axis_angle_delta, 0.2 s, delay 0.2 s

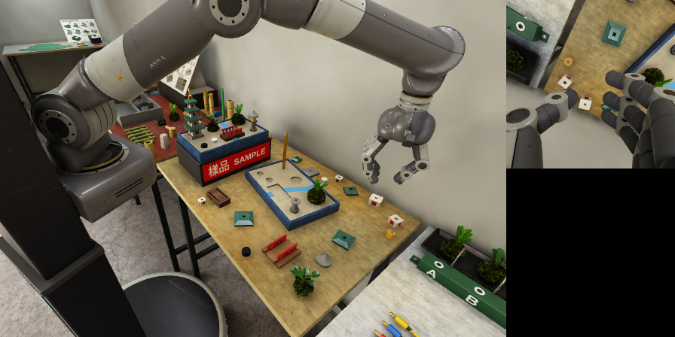R 462 -588 203, 0 1 -100, -12 99 1, 33, tips 0 -29 176, 30 27 178, 0 27 177, -30 27 178. Base. Camera -175 -585 581, 70 44 -56, 54 -84 0

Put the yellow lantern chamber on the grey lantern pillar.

position: 0.1 -1.9 0.4; rotation: -0.11 -0.02 0.99 0.7; gripper: 3.3; thumb: 0.0 0.0 0.0; index: 0.0 0.0 0.0; middle: 0.0 0.0 0.0; ring: 0.0 0.0 0.0
base: 0.0 0.0 0.0
